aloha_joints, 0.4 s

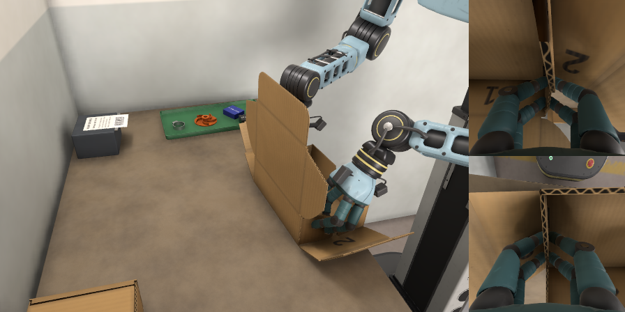R joints 2 15 -34 96 10 -84 -62, 379 -119 28, 11 1 -99, -11 99 0, 0, tips 18 -6 131, 19 8 131, -19 7 130, -19 -7 130. L joints 1 27 -56 106 -18 -70 -18, 385 109 50, 57 7 -82, -12 99 0, 0, tips 18 9 128, 19 -4 127, -19 -7 128, -19 6 128. Torso joints 818. Base. Camera 666 579 554, -19 -81 -55, -97 23 -1
[0.012, 0.470, -0.971, 1.842, -0.311, -1.215, -0.316, 0.00, 0.018, 0.009, 0.128, 0.019, -0.004, 0.127, -0.019, -0.007, 0.128, -0.019, 0.006, 0.128, 0.032, 0.257, -0.602, 1.678, 0.175, -1.459, -1.074, 0.00, 0.018, -0.006, 0.131, 0.019, 0.008, 0.131, -0.019, 0.007, 0.130, -0.019, -0.007, 0.130, 0.818, 0.000, 0.000, 0.000]

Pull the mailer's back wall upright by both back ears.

[0.012, 0.470, -0.971, 1.842, -0.311, -1.215, -0.317, 0.00, 0.018, 0.005, 0.127, 0.019, 0.003, 0.124, -0.019, 0.005, 0.122, -0.019, -0.006, 0.122, 0.036, 0.254, -0.602, 1.664, 0.176, -1.455, -1.076, 0.00, 0.018, 0.006, 0.125, 0.019, -0.012, 0.120, -0.019, -0.009, 0.122, -0.019, 0.011, 0.120, 0.818, 0.000, 0.000, 0.000]
